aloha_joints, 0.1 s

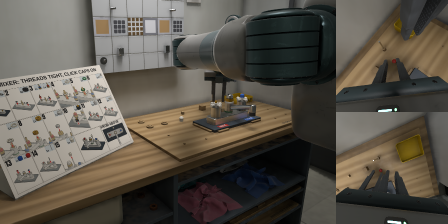R joints 95 35 -92 63 -86 93 -124, 754 -327 150, -1 0 -100, -46 -89 0, 20. L joints 84 -11 -90 52 -105 63 -156, 748 -244 68, 32 -30 -90, -67 -74 0, 31. Torso joints 648. Base. Camera -225 639 398, 81 -50 -29, -53 -85 0
[1.473, -0.200, -1.573, 0.911, -1.840, 1.101, -2.716, 0.24, 1.664, 0.607, -1.614, 1.105, -1.505, 1.617, -2.165, 0.16, 0.648, 0.000, 0.000, 0.000]

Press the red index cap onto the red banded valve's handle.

[1.455, -0.226, -1.584, 0.876, -1.867, 1.055, -2.715, 0.24, 1.665, 0.602, -1.616, 1.096, -1.513, 1.612, -2.170, 0.16, 0.648, 0.000, 0.000, 0.000]
